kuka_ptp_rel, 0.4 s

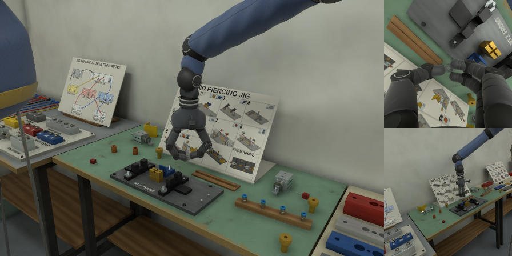R joints 80 54 -111 112 -65 -16 35, 608 -338 69, 0 0 -100, -35 94 0, 8, tips 0 -17 159, 15 14 160, -15 14 160. Torso joints 883. Base. Camera -317 -604 521, 91 25 -34, 27 -96 2

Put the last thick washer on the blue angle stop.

PTP_REL {A1 -2.40, A2 -2.11, A3 3.04, A4 1.18, A5 -2.30, A6 -1.59, A7 31.21}
GRIP(0.0)
